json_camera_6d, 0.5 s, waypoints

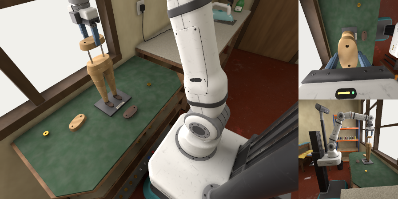R -239 -249 603, 2 66 75, 81 43 -40, 61. Base. Camera 1443, -2 -66 -75
{"arm": {"position": [-0.239, -0.249, 0.603], "rotation": [0.586, -0.611, 0.532, 0.810, 0.430, -0.399], "gripper": 0.061}, "base": [0.000, 0.000, 0.000]}

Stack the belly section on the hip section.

{"arm": {"position": [-0.238, -0.209, 0.648], "rotation": [0.586, -0.611, 0.532, 0.810, 0.430, -0.399], "gripper": 0.054}, "base": [0.000, 0.000, 0.000]}
